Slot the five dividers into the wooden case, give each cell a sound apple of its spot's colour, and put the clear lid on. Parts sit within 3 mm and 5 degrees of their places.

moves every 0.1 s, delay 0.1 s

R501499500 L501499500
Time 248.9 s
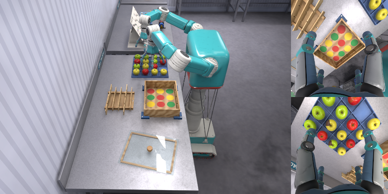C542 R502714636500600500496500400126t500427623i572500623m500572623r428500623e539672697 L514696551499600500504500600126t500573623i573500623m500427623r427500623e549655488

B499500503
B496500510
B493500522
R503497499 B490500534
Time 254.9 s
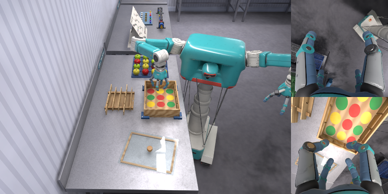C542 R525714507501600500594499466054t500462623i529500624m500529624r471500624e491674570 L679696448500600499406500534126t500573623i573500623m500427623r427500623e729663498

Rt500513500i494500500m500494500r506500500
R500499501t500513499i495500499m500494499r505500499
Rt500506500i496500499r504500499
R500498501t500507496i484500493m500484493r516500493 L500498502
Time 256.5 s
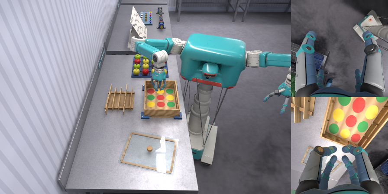C542 R521716503497600491590499457022t500482623i517500623m500517623r483500623e490675571 L679695448500600499406500534126t500573623i573500623m500427623r427500623e729663498

R485505485487511502500e494511506
R483505483486512503500e494511507
R480504481484513503500
R478503480482514503500
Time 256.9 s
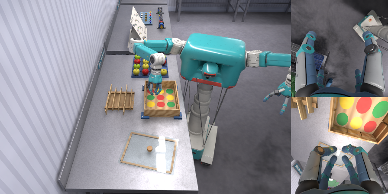C542 R515719496491596475583493445022t500482623i517500623m500517623r483500623e488679573 L679695448500600499406500534126t500573623i573500623m500427623r427500623e729663498

R476500480480514503500e494511510
R475498480478513503500e493512513
R473495480476513502500e493513514
R474491481475511502500e493513515
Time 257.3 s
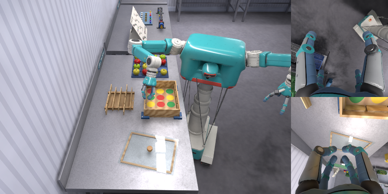C542 R502718484479581446569473433022t500482623i517500623m500517623r483500623e485685579 L679695448500600499406500534126t500573623i573500623m500427623r427500623e729663498

R475488484474510502500
R477484486473508502500
R480481489472504501500
R485478492472501502500
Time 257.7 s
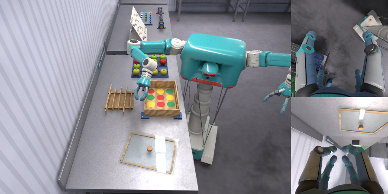C542 R493713478470558424563452439022t500482623i517500623m500517623r483500623e483688584 L679695448500600499406500534126t500573623i573500623m500427623r427500623e729663498

R491475495473497503500
R498471495474492504500
R506466495475487507500e497504517
R514462495478481512500e499499511
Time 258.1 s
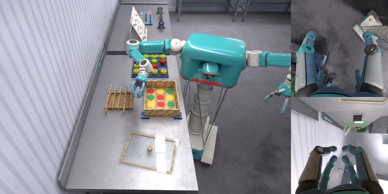C542 R491699474478518404571435472022t500482623i517500623m500517623r483500623e480693594 L679695448500600499406500534126t500573623i573500623m500427623r427500623e729662498

R521463497482478516500e499500509
R525469499486476519500e499502506
R527475502489476521500e500498503
R528485506492476523500
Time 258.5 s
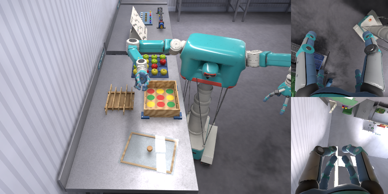C542 R502685473512494401588455513022t500482623i517500623m500517623r483500623e480692597 L679695448500600499406500534126t500573623i573500623m500427623r427500623e729662498

R526497510497477524500
R522505513500478525500e500497502
R518515516504479526500e500498502
R511525518508481526500e500499501
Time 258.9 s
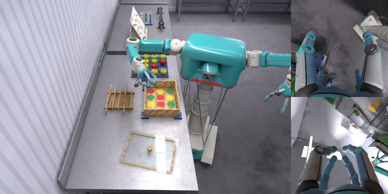C542 R512687478542501409590484541022t500482623i517500623m500517623r483500623e480691598 L679695448500600499406500534126t500573623i573500623m500427623r427500623e729663498

R503530519511483525500e500499502
R496535521514485525500e500499501
R489536524516487524500e500499502
R482536526517490523500e500498502
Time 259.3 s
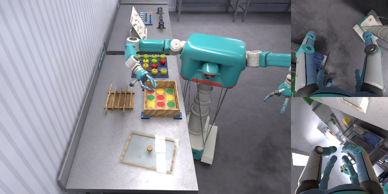C542 R511704488556540427577509564022t500482623i517500623m500517623r483500623e480691599 L679695448500600499406500534126t500573623i573500623m500427623r427500623e729663498

R476536527518492522500e500498502
R472533528519494521500e500499500
R468529530520497520500e500498501
R466525531520499519500e500498501
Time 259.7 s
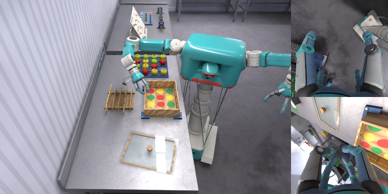C542 R500719499545570445568513573022t500482623i517500623m500517623r483500623e480690600 L679695448500600499406500534126t500573623i573500623m500427623r427500623e729663498

R466520531520500517500e500499500
R466516531519501515500e500500500
R468512530518502514500e500499500
R470508529516503513500e500499500
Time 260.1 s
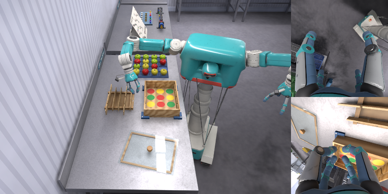C542 R484728513525592469565508575022t500482623i517500623m500517623r483500623e480689601 L679696448500600499406500534126t500573623i573500623m500427623r427500623e729663498

R474504527514504511500e500499501
R477502525513504509500
R480500522512503508500
R484499519510503507500
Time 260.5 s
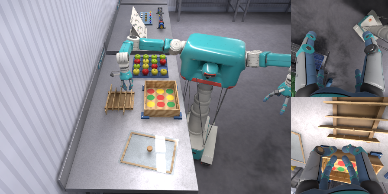C542 R472730525508599488569503573022t500482623i517500623m500517623r483500623e480689601 L679695448500600499406500534126t500573623i573500623m500427623r427500623e729663498

R488498515508503505500
R491498512506502504500e500501500
R494498508504502503500e500502501
R497499504e500501501
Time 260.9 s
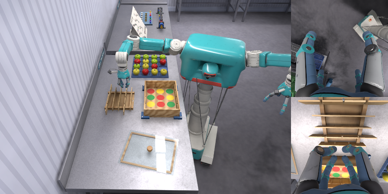C542 R467730531500600500572500570022t500482623i517500623m500517623r483500623e480688601 L679695448500600499406500534126t500573623i573500623m500427623r427500623e729663498

Re500502501
L501499501
hold
hold
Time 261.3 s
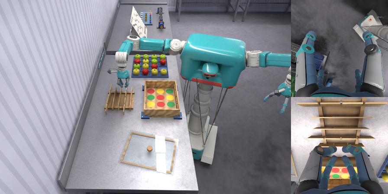C542 R466730531500600500572500570022t500482623i517500623m500517623r483500623e480689601 L679695448500600499406500534126t500573623i573500623m500427623r427500623e729663498

hold
hold
R501498500
hold
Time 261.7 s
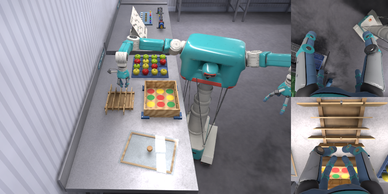C542 R466730531500600500572500570022t500482623i517500623m500517623r483500623e480689601 L679695448500600499406500534126t500573623i573500623m500427623r427500623e729663498

hold
R500509501
R500521501
R500532501
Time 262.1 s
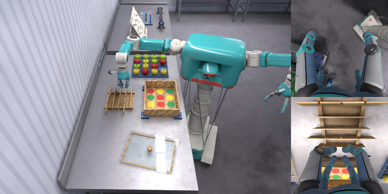C542 R466734531500600500572500570022t500482623i517500623m500517623r483500623e480690602 L679695448500600499406500534126t500573623i573500623m500427623r427500623e729663498

R500536500
R501533500
R501525501
R500513501
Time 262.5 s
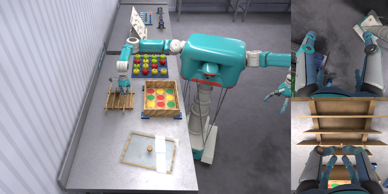C542 R467748531500600500572500570022t500482623i517500623m500517623r483500623e480694602 L679695448500600499406500534126t500573623i573500623m500427623r427500623e729663498

R500503501
hold
hold
R500506504
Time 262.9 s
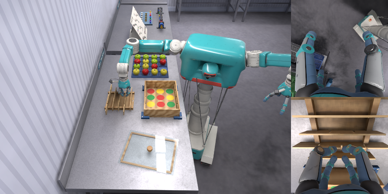C542 R467750531500600500572500570022t500482623i517500623m500517623r483500623e480695603 L679695448500600499406500534126t500573623i573500623m500427623r427500623e729663498

R500514507500499500500
R500518506
R500517502
R500513500
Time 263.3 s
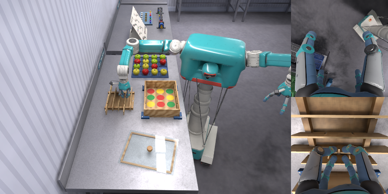C542 R466756533500600500571500570022t500482623i517500623m500517623r483500623e480696604 L679695448500600499406500534126t500573623i573500623m500427623r427500623e729663498

R500508500t500504500i496500500m500497500r504500500
R500504501t500505500i495500500m500496500r505500500
Ri495500500r505500500
Rt500505500i494500500m500496500r506500500
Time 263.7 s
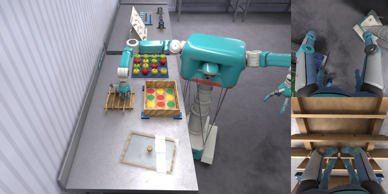C542 R466760533500600500571500570015t500486623i514500623m500514623r486500623e480698604 L679695448500600499406500534126t500573623i573500623m500427623r427500623e729663498

Rt500505500i494500500m500496500r506500500
Ri494500499m500496500r506500499
Rt500501500i494500499m500496500r501500499
R501497500t500501499i497500498m500499499r504500498
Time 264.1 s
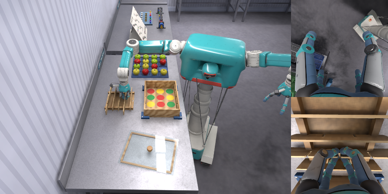C542 R466760533500600500571500570009t500490624i510500624m500512623r489500624e480698604 L679695448500600499406500534126t500573623i573500623m500427623r427500623e729663498

R501488500t500513492i481500487m500483489r521500487
R501475501t500524483i467500472m500469474r535500472
R502460501t500529476i461500460m500462463r540500459
R506451501i462500461m500464465r539500460
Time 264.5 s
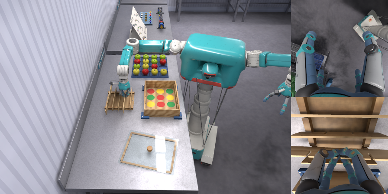C542 R467753533500600500571500570003t500492622i508500622m500509621r492500623e480696604 L679695448500600499406500534126t500573623i573500623m500427623r427500623e729663498

R519453500500497500500
R534462500500494500500t500526478
R546478500500492500500
R553491500500490499500
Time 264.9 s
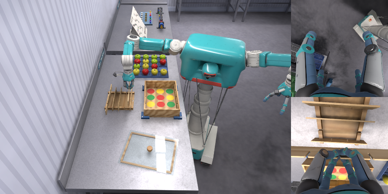C542 R480735533499600500566501576003t500493621i508500622m500509622r492500623e480689605 L679695448500600499406500534126t500573623i573500623m500427623r427500623e729663498

R555498500500490499500
R556499499500490500500
R556499499500491500500
R554499500500491499500
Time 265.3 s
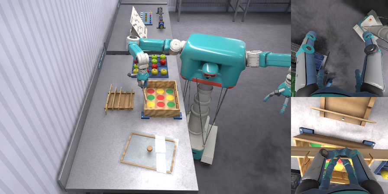C542 R501735533499600500555501584003t500493621i508500622m500509622r492500623e480690602 L679695448500600499406500534126t500573623i573500623m500427623r427500623e729663498

R548504500500491499500
R540511500500493499500
R524520500500498499500e501509487
R508525500500503500500
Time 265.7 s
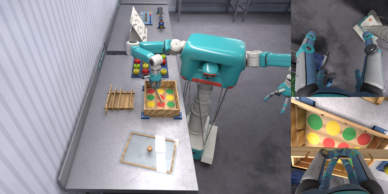C542 R520738532500600500545500589003t500493621i508500622m500509622r492500623e481694593 L679695448500600499406500534126t500573623i573500623m500427623r427500623e729663498

R501520500500508500500
R500510501500510500500
R500503501500507500500
hold
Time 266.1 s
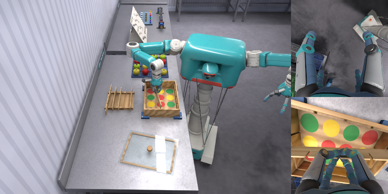C542 R521746532500600500555500583003t500493621i508500622m500509622r492500623e481697592 L679695448500600499406500534126t500573623i573500623m500427623r427500623e729663498

hold
hold
R500499499500506498500
R499499498500511496500
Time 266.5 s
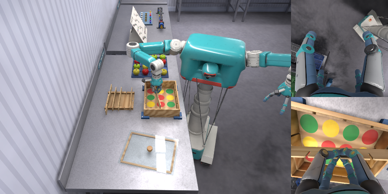C542 R521746532501600500559500581003t500493621i508500622m500509622r492500623e481697592 L679695448500600499406500534126t500573623i573500623m500427623r427500623e729663498

R499499499499512497500
R500500500499510499500
R500503501500506500500
R500506501
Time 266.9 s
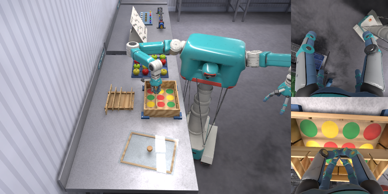C542 R521747532504600499569498572003t500493621i508500622m500509622r492500623e480697593 L679695448500600499406500534126t500573623i573500623m500427623r427500623e729663498

R500509500
R501513500
R501516501
R500517501
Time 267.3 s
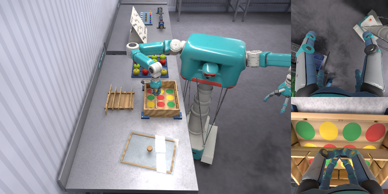C542 R521752532503600499570498572003t500493621i508500622m500509622r492500623e480699593 L679695448500600499406500534126t500573623i573500623m500427623r427500623e729663498

R500516500
R500514500
R500509501
R501505501
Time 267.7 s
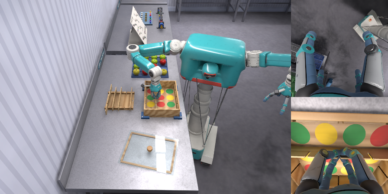C542 R521759532504600499570498572003t500493621i508500622m500509622r492500623e480703593 L679695448500600499406500534126t500573623i573500623m500427623r427500623e729663498

hold
R500500501
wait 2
Rt500514491i477500484m500478485r524500484
Rt500500499i499500500m500499500r501500500
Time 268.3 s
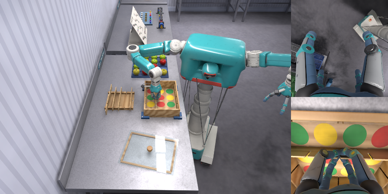C542 R521760532503600499570498572003t500493621i508500622m500509622r492500623e480704593 L679695448500600499406500534126t500573623i573500623m500427623r427500623e729663498

Rt500499500i501500500m500501500r499500500
Rt500498500i503500500m500503500r497500500
Rt500497499i504500499m500504499r497500499
Rt500494500i508500500m500506500r493500499
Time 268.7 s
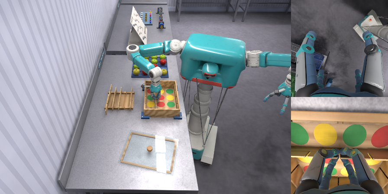C542 R521760532503600499570498572009t500490622i510500623m500512622r489500623e480704593 L679695448500600499406500534126t500573623i573500623m500427623r427500623e729663498

Rt500492500i509500500m500508500r492500499
Rt500494501i506500501m500506501
Rt500497501m500502501r497500501
hold
